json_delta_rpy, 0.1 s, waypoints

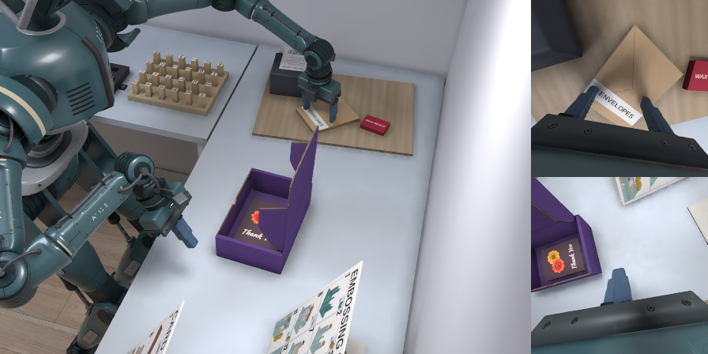R 428 -213 125, 50 -1 -87, -10 -99 -5, 0. L 562 400 35, 5 14 -99, 93 -36 0, 78. Base. Camera 812 -980 1170, -20 68 -71, 95 30 2

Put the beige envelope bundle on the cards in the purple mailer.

{"right": {"position": {"x": 1.3, "y": 0.8, "z": 0.2}, "rotation": {"roll": 0.1, "pitch": -0.2, "yaw": 0.3}}, "left": {"position": {"x": -25.9, "y": -48.2, "z": -9.9}, "rotation": {"roll": -4.1, "pitch": 1.4, "yaw": 13.6}}, "base": {"forward": 0.0, "left": 0.2, "turn_left": 0.0}}
